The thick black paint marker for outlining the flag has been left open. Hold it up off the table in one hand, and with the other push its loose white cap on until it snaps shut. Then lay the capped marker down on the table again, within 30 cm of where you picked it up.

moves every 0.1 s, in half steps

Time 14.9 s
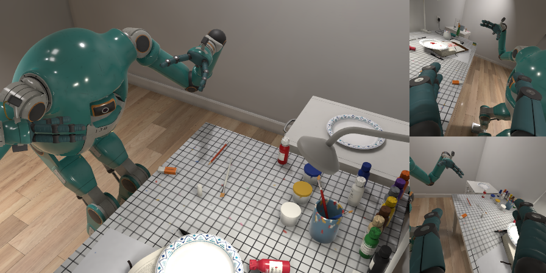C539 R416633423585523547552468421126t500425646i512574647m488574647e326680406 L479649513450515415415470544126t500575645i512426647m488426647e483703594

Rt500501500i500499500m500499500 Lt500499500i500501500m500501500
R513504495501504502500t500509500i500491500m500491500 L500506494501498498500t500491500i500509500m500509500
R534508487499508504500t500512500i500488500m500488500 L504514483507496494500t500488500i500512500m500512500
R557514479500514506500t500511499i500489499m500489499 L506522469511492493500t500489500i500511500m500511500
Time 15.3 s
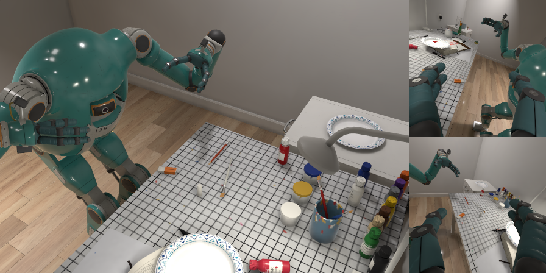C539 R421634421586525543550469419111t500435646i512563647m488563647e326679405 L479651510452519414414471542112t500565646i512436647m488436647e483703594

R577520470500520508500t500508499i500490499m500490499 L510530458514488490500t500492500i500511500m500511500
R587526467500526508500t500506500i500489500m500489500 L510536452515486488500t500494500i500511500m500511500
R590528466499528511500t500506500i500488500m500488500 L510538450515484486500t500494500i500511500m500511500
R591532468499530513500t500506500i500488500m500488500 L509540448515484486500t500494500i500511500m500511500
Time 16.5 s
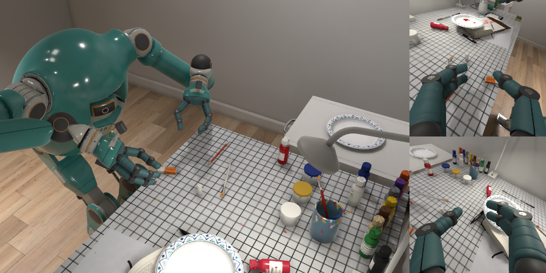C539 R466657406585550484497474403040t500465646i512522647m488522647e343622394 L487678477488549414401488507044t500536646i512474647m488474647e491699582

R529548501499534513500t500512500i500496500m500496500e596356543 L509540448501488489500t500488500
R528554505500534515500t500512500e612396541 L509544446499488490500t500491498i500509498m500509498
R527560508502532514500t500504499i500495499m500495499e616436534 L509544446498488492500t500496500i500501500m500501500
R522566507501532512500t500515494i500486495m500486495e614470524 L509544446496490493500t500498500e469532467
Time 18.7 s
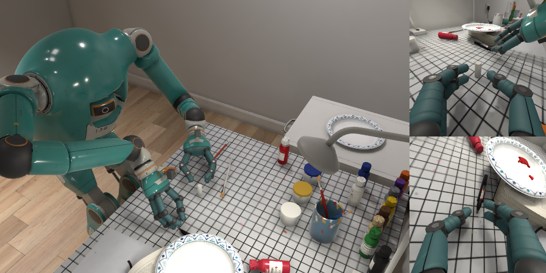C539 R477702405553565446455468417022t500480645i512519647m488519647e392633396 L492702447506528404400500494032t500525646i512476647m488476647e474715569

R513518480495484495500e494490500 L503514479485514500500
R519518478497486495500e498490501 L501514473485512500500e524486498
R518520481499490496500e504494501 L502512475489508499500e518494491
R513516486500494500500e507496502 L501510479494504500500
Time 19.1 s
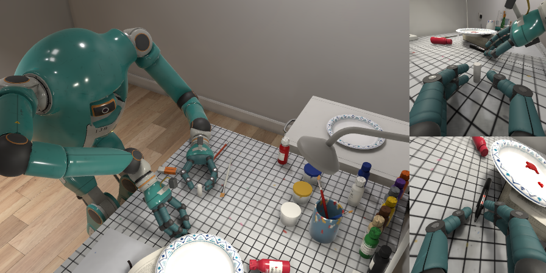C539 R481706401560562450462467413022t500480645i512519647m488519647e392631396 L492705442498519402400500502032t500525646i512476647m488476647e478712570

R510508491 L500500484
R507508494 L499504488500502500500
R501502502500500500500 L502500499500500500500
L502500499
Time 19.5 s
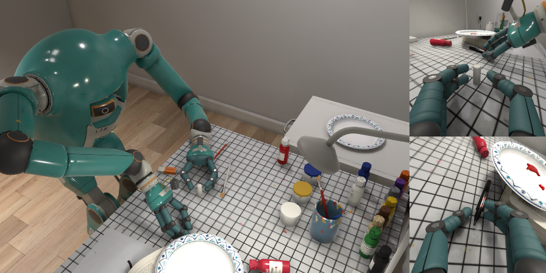C539 R482706400561562451463467413021t500481645i512519647m488519647e393630396 L492704441498517402400500503032t500525646i512476647m488476647e479712569

hold
L502500499
hold
Le511492503
Le532476512
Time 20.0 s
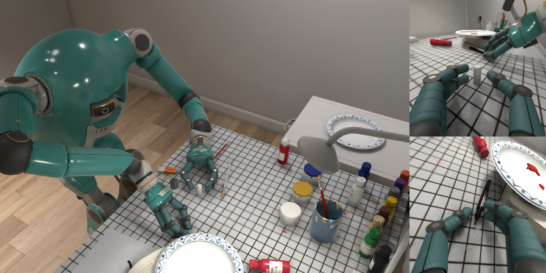C539 R482706400561562451463467413021t500481645i512519647m488519647e393630396 L492704441498517402400500502032t500525646i512476647m488476647e480712569

Rt500498501 Le548462517
Le549458514
Le544458511
Le539460508
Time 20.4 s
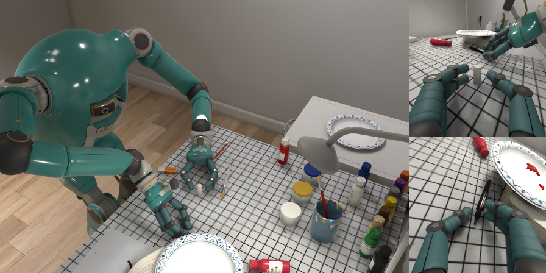C539 R482706400561562451463467413021t500481645i512519647m488519647e393630396 L492704441498517402400500502032t500525646i512476647m488476647e489704572

Le533466506
Rt500497501
hold
hold
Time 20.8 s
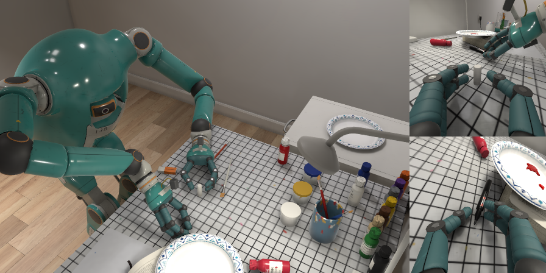C539 R482706400561562451463467413021t500481645i512519647m488519647e393630396 L492704441498517402400500502032t500525646i512476647m488476647e493699572

R501502498 L501502496500502500500
R503502495e504494501 L502504491
Re505492505 L502504491
R501504496 L500502494
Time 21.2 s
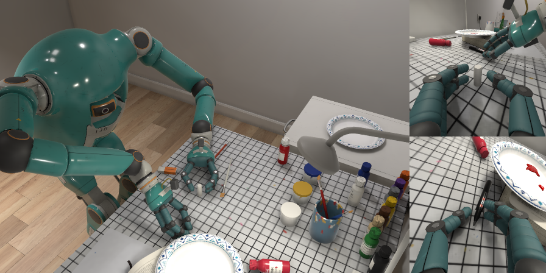C539 R482706400561562451463467413022t500480646i512519647m488519647e393629396 L492705439497517402400500503032t500525646i512476647m488476647e494698571

hold
hold
Rt500503501i500495500m500495500 Lt500495500i500504500m500504500
Rt500505500i500494500m500494500 Li500505500m500505500
Rt500506500i500494500m500494500 Lt500494500i500505500m500505500
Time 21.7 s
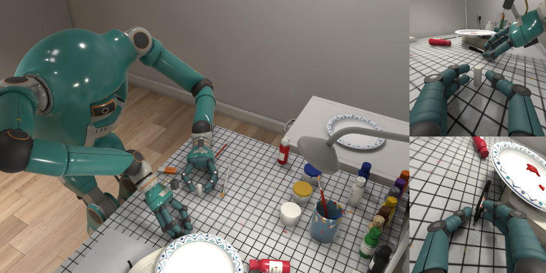C539 R482706400561562451463467413016t500482646i512515647m488515647e393629396 L492705439497517402400500503026t500522646i512479647m488479647e494698571

Rt500506500i500494500m500494500 Lt500494500i500505500m500505500
Rt500506500i500494500m500494500 Lt500495500i500505500m500505500
Rt500506500i500494500m500494500 Lt500495500i500505500m500505500
Rt500501499i500494499m500499499 Lt500495500i500505500m500505500
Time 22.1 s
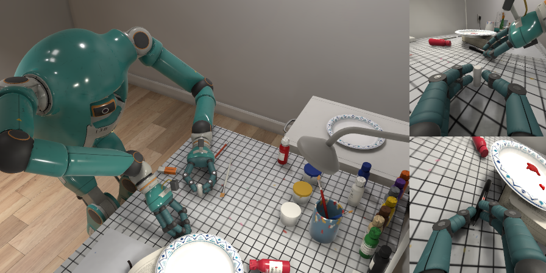C539 R482706399561562451463467413005t500488646i512509647m488511647e393629396 L492705439497517402400500503015t500516646i512484647m488484647e494699571

Rt500503498i500498499m500496498 Lt500497500i500505500m500505500
R502500499t500506497i500497498m500493497 Lt500497499i500502499m500502499
Rm500494498 Lt500494497i500504498m500504498
Rt500504499i500500499m500495498 Lt500493497
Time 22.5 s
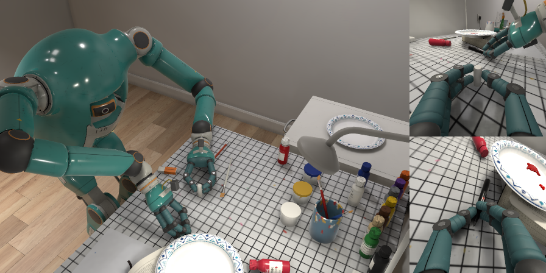C539 R482706399561562451463467413001t500490645i512505646m488510647e393629396 L492705439497517402400500503012t500515646i512486647m488486647e494698571

Rt500502499i500501500 Lt500493497i500505498m500505498
hold
hold
R487498505
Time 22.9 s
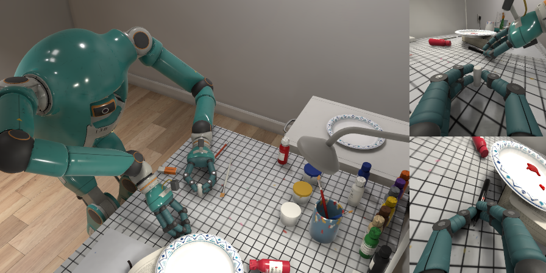C539 R482706399561562451463467413001t500490645i512505645m488510647e393629396 L492705439497517402400500503011t500514646i512486647m488486647e494698571

R471498514
R454500522e485482498
R443500527e485476500
R436500531e481486497
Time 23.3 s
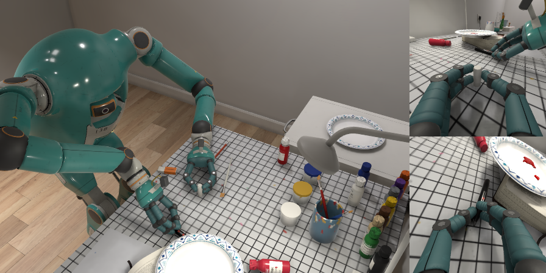C539 R475706403561562451463467413001t500490645i512505645m488510647e390626396 L492705439497517402400500503011t500514646i512486647m488486647e494699571

R435500529e470500489
R435500529
R439502528
R449502526
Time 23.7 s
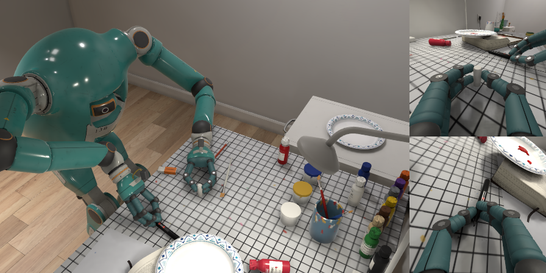C539 R459706410561562451463467413001t500490645i512505645m488510647e384626394 L492705439497517402400500503011t500514646i512486647m488486647e494698571

R463500518
R482500509
hold
hold
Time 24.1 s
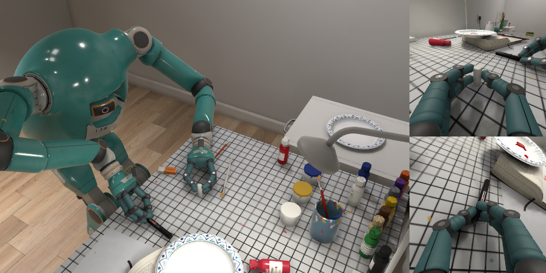C539 R454706413561562451463467413001t500490645i512505645m488510647e383626393 L492705439497517402400500503011t500514646i512486647m488486647e494698571

hold
hold
Rt500501500m500497499
Rt500499500m500499500
Rt500498500i500502500m500502500
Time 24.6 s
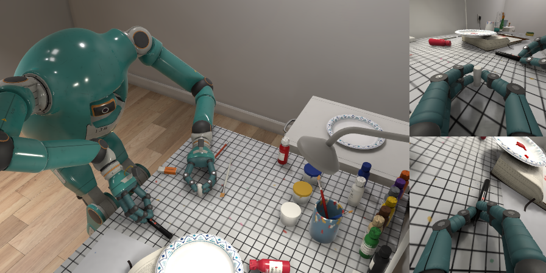C539 R455706413561562451463467413003t500488646i512505645m488511647e383626393 L492705439497517402400500503011t500514646i512486647m488486647e494698571

Rt500497500i500503500m500503500
Rt500497500i500505500m500504500
Rt500496500i500508501m500506500
Rt500496500i500507501m500504500
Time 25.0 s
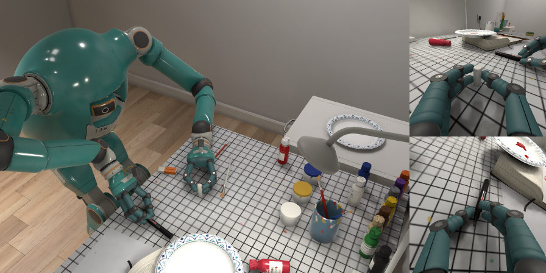C539 R455706413561562451463467413012t500484646i512512646m488516647e383626393 L492705439497517402400500503011t500514646i512486647m488486647e494698571

Ri500506501m500502499
hold
hold
R501500498503502503500t500495500i500505500m500505500
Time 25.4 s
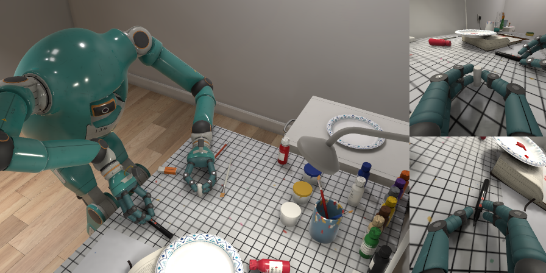C539 R455706413561562451463467413017t500483645i512516646m488517646e383626393 L492705439497517402400500503011t500514646i512486647m488486647e494698571

R503498495508506508500i500505500
R506496492516512514500t500495500
R510496491522514519500t500496500
R512496491524516521500
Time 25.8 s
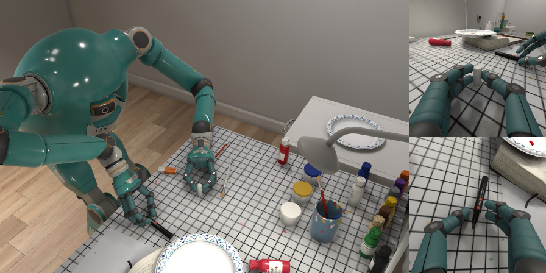C539 R456706412551572454460473413026t500478645i512521646m488521647e382623394 L492705439497517402400500503011t500514646i512486647m488486647e494698571

R512496491526518522500t500500501
R512496491526518522500t500501500
R512498491526516522500t500501500
R512500491526516522500
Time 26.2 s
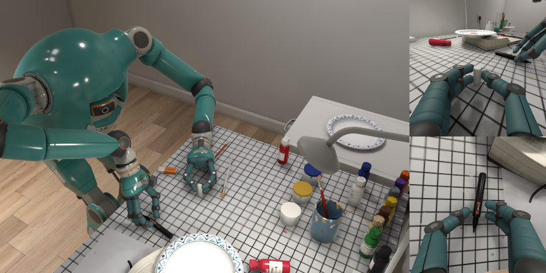C539 R458705409531589466451484414026t500478645i512521646m488521647e384619395 L492705439497517402400500503011t500514646i512486647m488486647e494698571

R512502489526518522500
R512502489526518522500
R512502491526518522500
R512506491526518522500
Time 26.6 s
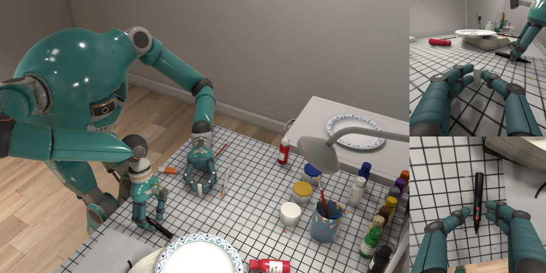C539 R460706407512597481442491419026t500478645i512521646m488521647e388619397 L492705439497517402400500503011t500514646i512486647m488486647e494698571

R512508489526516520500
R510508491523514519500
R507506494518512514500e523526502
R503506495513508509500e510526497
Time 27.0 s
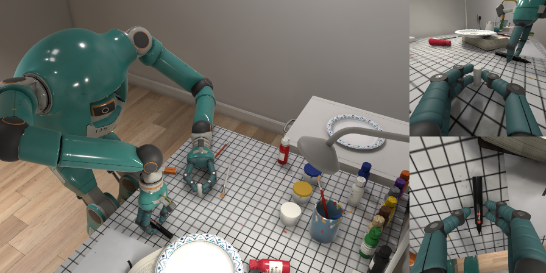C539 R462707406499600497435497424025t500479645i512521646m488521647e394622398 L492705439497517402400500503011t500514646i512486647m488486647e494698571

hold
R499506498
Rt500498501
hold
R499504498
hold
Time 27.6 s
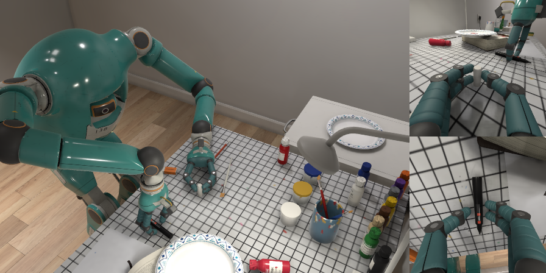C539 R462707406498600498435498424025t500479645i512521646m488521647e394624398 L492705439497517402400500503011t500514646i512486647m488486647e494699571

R499502498t500503501i500495500m500495500
Rt500504500
Rt500505500m500495500
Rt500505500i500495500m500495500
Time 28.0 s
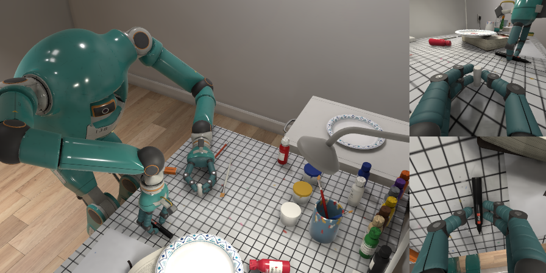C539 R462707406498600498435498424017t500483645i512516646m488516647e394624398 L492705439497517402400500503011t500514646i512486647m488486647e494699571

Rt500505500i500495500m500495500
Rt500505500i500495500m500495500
Rt500501500i500499500m500499500
Rt500506497i500496498m500496498
Rt500511495i500492496m500492496
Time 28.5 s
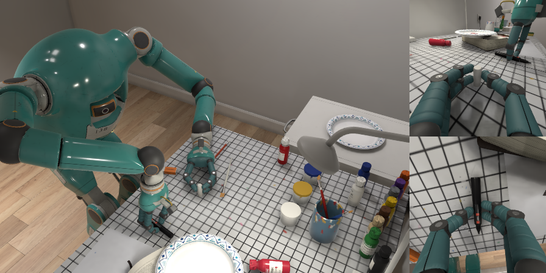C539 R462707406498600498435498424012t500485646i512514647m488514647e394624398 L492705439497517402400500503011t500514646i512486647m488486647e494699571

Rt500515493i500490495m500489495
Rt500514494i500490496m500490496
hold
hold
R501490504502508501500 L502488501501498504500
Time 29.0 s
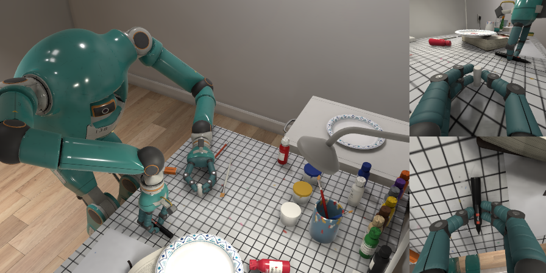C539 R462707406498600498434497425010t500486645i512513646m488513646e394624398 L493705439497518402400500503011t500514646i512486647m488486647e494699571

R504476509507516502500 L502472501502494508500
R510466514509524502500 L503456503503490510500
R511464518511530501500e502498501 L506450507505488513500
R512464522513534503500e502506499 L509448510506486515500
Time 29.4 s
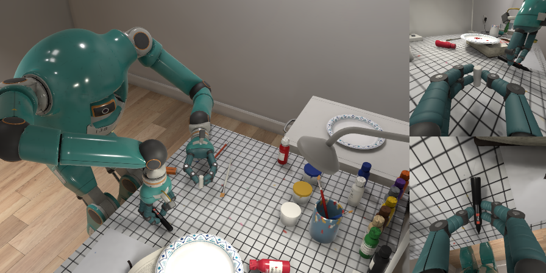C539 R464700409497600506421501439010t500486645i512513646m488513646e394623398 L494695440503521402400491495011t500514646i512486647m488486647e492701570

R509470520515534502500e499512496 L511452510506486515500
R512474522515534502500e499508498 L511456510504486514500
R511478520515534502500e499508498 L511456510504486514500
R512478522513532503500e499510498 L511460512504486515500
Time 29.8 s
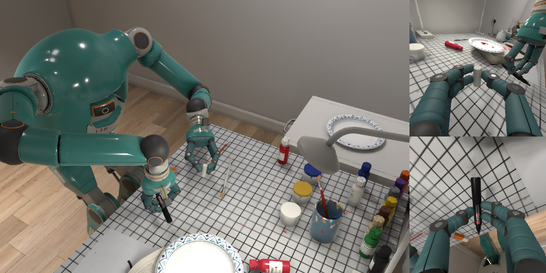C539 R466695414498598517408505461010t500486645i512513646m488513646e394625398 L496686443510525404403481485011t500514646i512486647m488486647e490703567

R512480522513532503500e498506499 L511460512506486515500
R512482524513534503500e498498501 L511462512505486513500
R512484522513534501500e499486502 L513464511504486514500
R512484522515534500500e497482503 L513466511504486515500
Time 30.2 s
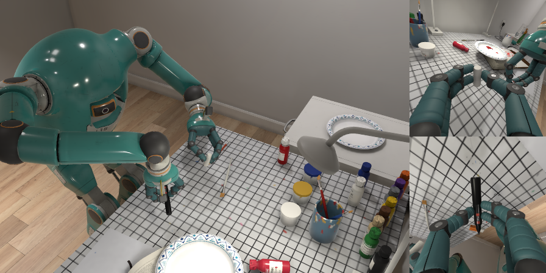C539 R469691418502597526402507482010t500486645i512513646m488513646e394624398 L499679445516529406407473475011t500514646i512486647m488486647e491702563

R512484522515534502500e497478505 L514466513506486515500
R510486522515532502500e497484503 L512468513506486515500
R512486524513532501500e494492500 L514466513505486513500
R510488524513534503500e493498498 L513470511505486513500
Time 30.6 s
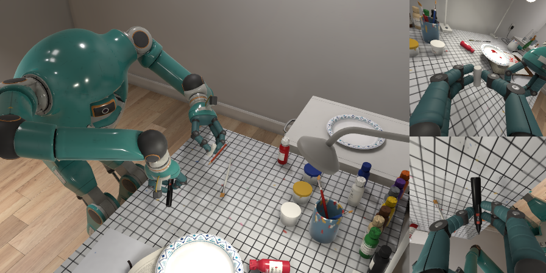C539 R472688424509593535401506511010t500486645i512513646m488513646e394621398 L502671448523536410414464463011t500514646i512486647m488486647e493699558

R512486524515534502500e491500496 L513468511504486515500
R512488522515534502500 L514472513504486515500
R510490522513532503500 L514474513505486513500
R510490524513532503500 L513476511506486515500
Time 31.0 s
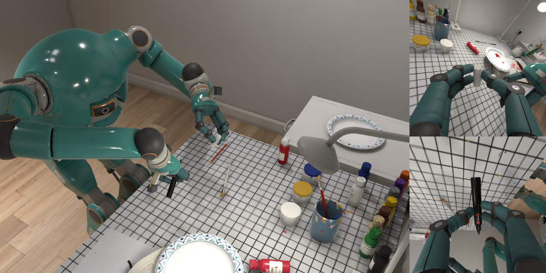C539 R474685429516590541406502533010t500486645i512513646m488513646e392621398 L505666451528541413422457455011t500514646i512486647m488486647e496695553

R510490524515534500500 L511476512506486515500
R510490524513534501500 L511478510505486513500
R510490524513532503500 L508478508505486513500
R512490524515532502500 L508482508506486515500
